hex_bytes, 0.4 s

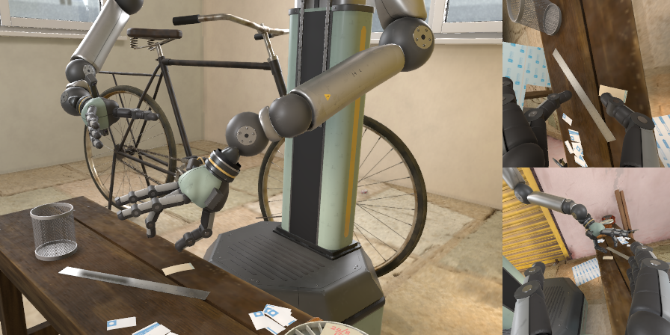R -284 168 952, 73 14 -67, -68 17 -71, 126, tips 0 -75 145, 23 74 147, 0 74 147, -23 74 147. L -143 323 696, -60 80 -7, 72 58 38, 44, tips 0 32 145, 23 -103 129, 0 -30 147, -23 -103 129. Camera 392, 1 27 96, 100 -2 0

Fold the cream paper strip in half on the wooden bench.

8008008008008008000008008008008008008008008008008008008007A58998CC800800800A55800800800800800800800800800800800800
